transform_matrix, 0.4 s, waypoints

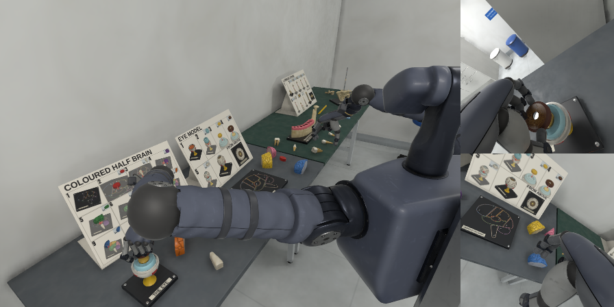R 543 -85 262, 0 0 -100, 87 50 0, 69, tips 15 5 124, 24 88 125, 6 89 125, -10 40 66, -21 40 59. L 266 628 132, 0 0 -100, 75 -66 0, 27, tips 17 -18 107, 16 -75 107, 6 -45 65, -10 -42 58, -22 -41 52. Base. Camera -327 489 730, 86 -18 -47, -23 -97 -4
right matrix: -0.498 0.867 -0.003 0.543 0.867 0.498 0.002 -0.085 0.004 -0.002 -1.000 0.262; gripper: 0.069; thumb: 0.015 0.005 0.124; index: 0.024 0.088 0.125; middle: 0.006 0.089 0.125; ring: -0.010 0.040 0.066; little: -0.021 0.040 0.059
left matrix: 0.661 0.751 0.001 0.266 0.751 -0.661 -0.002 0.628 -0.001 0.001 -1.000 0.132; gripper: 0.027; thumb: 0.017 -0.018 0.107; index: 0.016 -0.075 0.107; middle: 0.006 -0.045 0.065; ring: -0.010 -0.042 0.058; little: -0.022 -0.041 0.052
base: 0.000 0.000 0.000

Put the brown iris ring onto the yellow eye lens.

right matrix: -0.498 0.867 -0.003 0.542 0.867 0.498 0.003 -0.086 0.004 -0.001 -1.000 0.262; thumb: 0.015 0.004 0.124; middle: 0.006 0.090 0.125; ring: -0.010 0.040 0.065
left matrix: 0.661 0.751 0.003 0.265 0.751 -0.661 0.003 0.628 0.004 0.000 -1.000 0.130; gripper: 0.012; thumb: 0.017 -0.022 0.106; index: 0.017 -0.072 0.106; middle: 0.006 -0.044 0.065; ring: -0.011 -0.042 0.057; little: -0.021 -0.040 0.053
